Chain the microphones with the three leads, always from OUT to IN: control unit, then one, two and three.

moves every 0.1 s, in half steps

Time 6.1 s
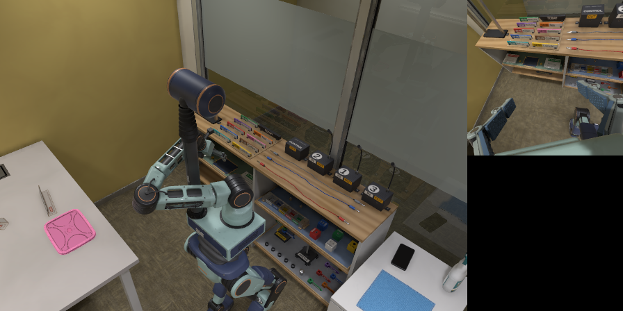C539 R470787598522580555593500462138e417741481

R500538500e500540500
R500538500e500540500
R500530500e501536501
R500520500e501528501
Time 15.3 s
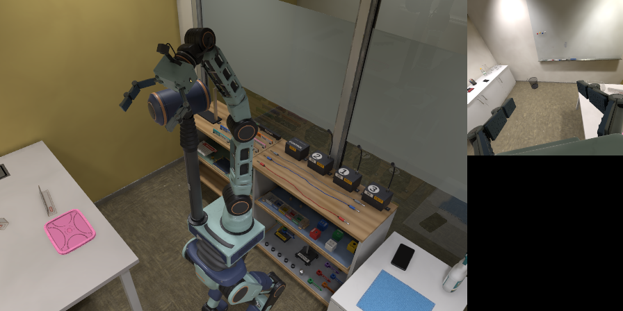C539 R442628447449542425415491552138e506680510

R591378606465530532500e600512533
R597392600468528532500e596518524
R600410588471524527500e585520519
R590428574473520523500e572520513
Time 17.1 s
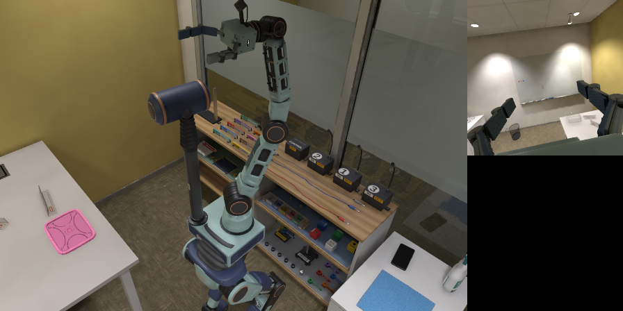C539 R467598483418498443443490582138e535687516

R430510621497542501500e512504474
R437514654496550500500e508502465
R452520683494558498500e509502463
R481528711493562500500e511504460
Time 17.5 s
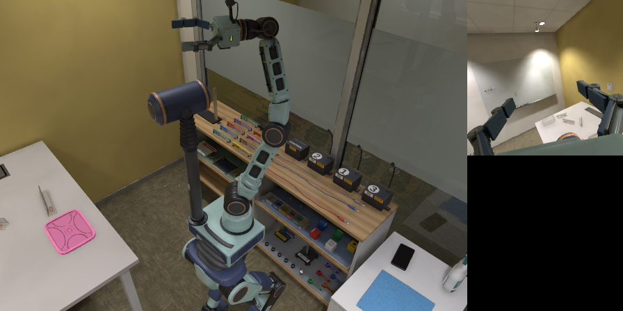C539 R453601515403497474474493596138e537687510

R520538729493566500500e509506456
R559548730493570500500e507506452
R598556722492570502500e503506450
R633562701492568502500e499506450
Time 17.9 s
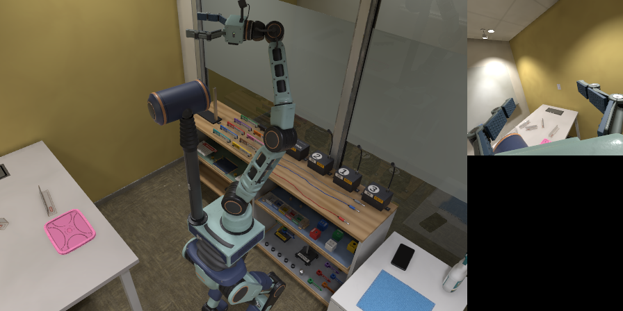C539 R464612565402496522522498598138e539689502

R657566671492564502500e495504452
R666568634492558502500e494504454
R660564599492552502500e491504459
R642556572493544500500e489502465
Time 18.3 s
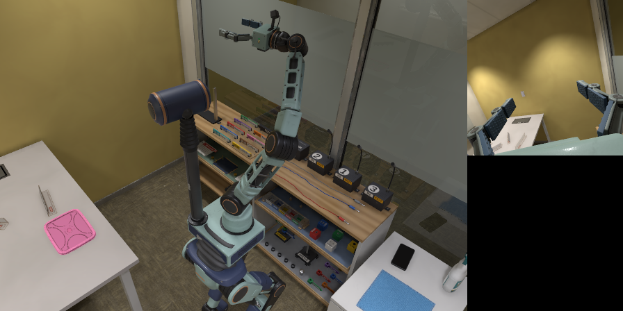C539 R498626596420497560559504580138e539690493

R610544544493534500500e488500474
R577530525496524500500e490500482
R538514510498512499500e494500491
R512504503
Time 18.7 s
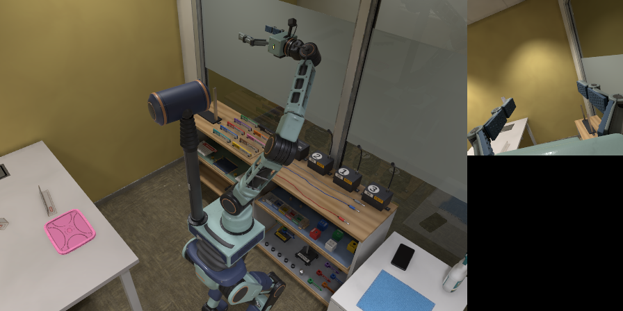C539 R516633602431499573572507569138e537690489

hold
hold
hold
R499502502
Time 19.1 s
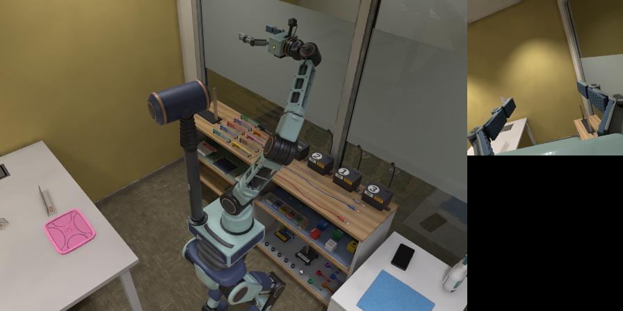C539 R516633603431499573573507568138e537690489

R496506507498500499500
R491516513498502496500
R485528524496502491500e475488505
R480542535494504487500e463480514
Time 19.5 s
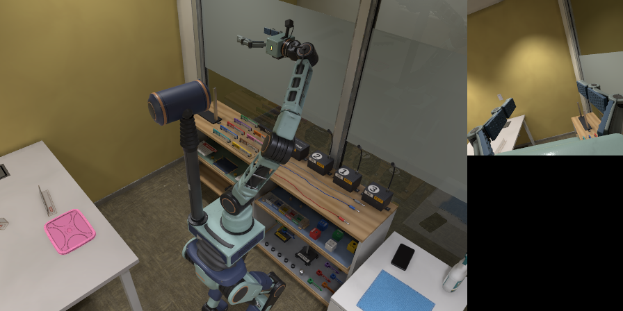C539 R514637606432504574574505567138e535689489

R479556548491504485500e457480520
R482570555489504481500e453478525
R486588562488506478500e446476532
R492602568485506479500e442478539
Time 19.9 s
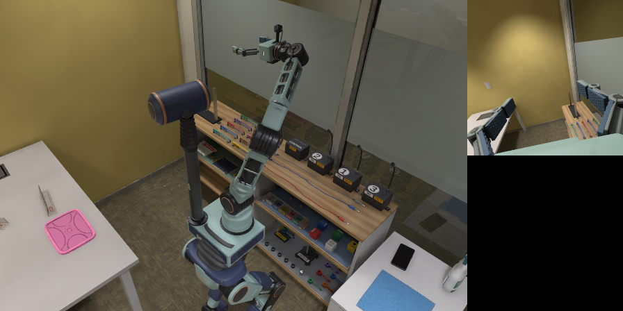C539 R510655619437519575576499565138e525684494

R503616573483506478500e440480549
R518628573481506478500e438482560
R532642568480508480500e440486568
R548652562479510482500e444492576
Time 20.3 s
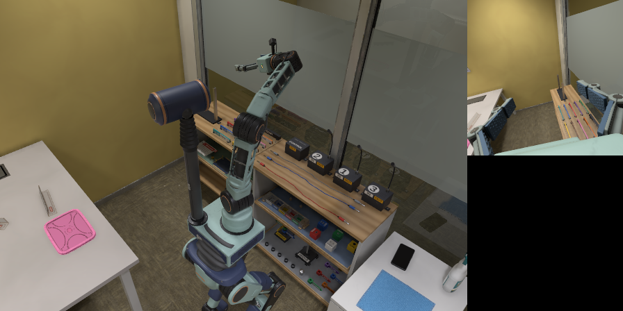C539 R516684633445539574579496561138e512681507

R564660553477510483500
R576662541476510485500
R587664527478512486500
R597664512480512490500e480520594
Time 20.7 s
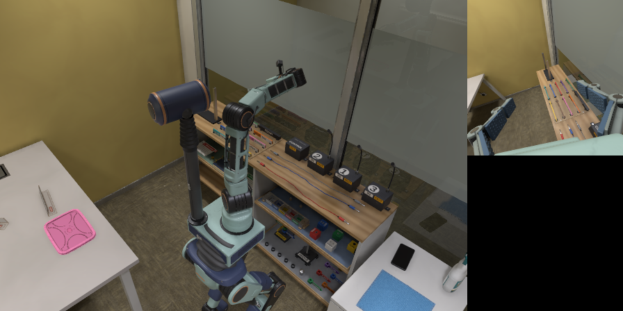C539 R533720641455555570583498556138e503682527

R603658495482514491500e490526598
R606652482483516494500e500532593
R604644467483516494500e511536587
R602634456485516493500e517540582
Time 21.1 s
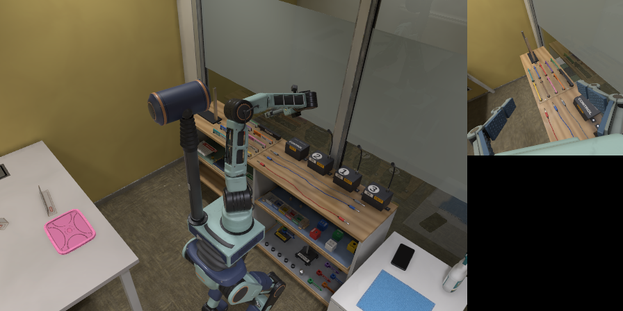C539 R556752635464565567588500547138e503689548

R593624448487516494500e523542576
R584610442489514495500e526542567
R576598440489514495500e529540559
R564584444490514496500e528538549
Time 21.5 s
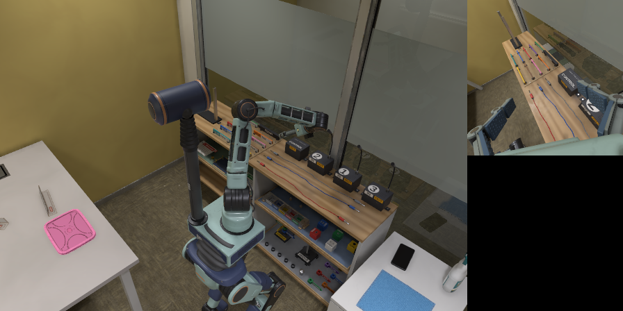C539 R574775623473571565593501537138e509698563

R552570448492512497500e526534538
R543556454493508496500e523530531
R534542462495506497500e517524522
R521528475497506498500e512516515
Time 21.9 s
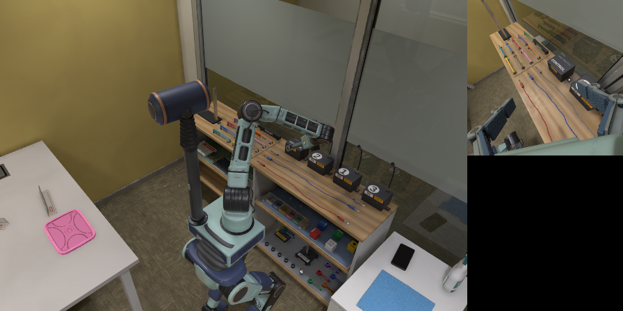C539 R583786613478574564595500531138e515704570

R511514486e504508509
Re500502504
R501502498498500499500
hold
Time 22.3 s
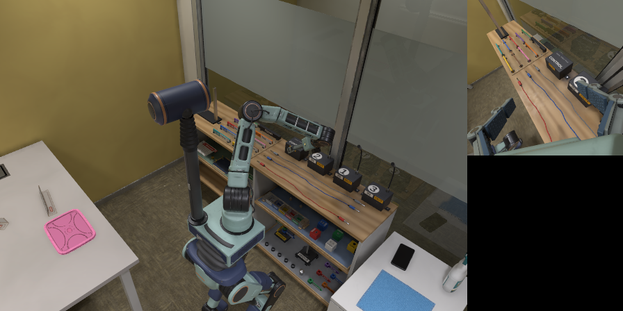C539 R584787612480574564595500531138e515705571

hold
E498500
E485500
E461501
E430502
